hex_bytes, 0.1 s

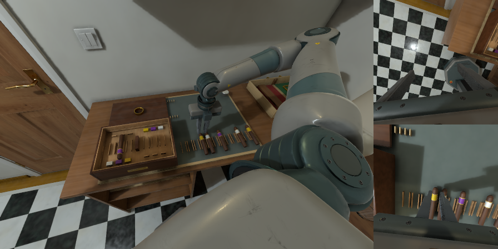R 76 534 402, 0 100 0, 98 0 21, 22. L -557 328 43, 0 100 0, 80 0 60, 128. Base. Head -37 50. Camera 1430, 0 77 64, 100 0 0

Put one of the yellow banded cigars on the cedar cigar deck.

7FB800899800800800D39800800800800800800000800800800800800
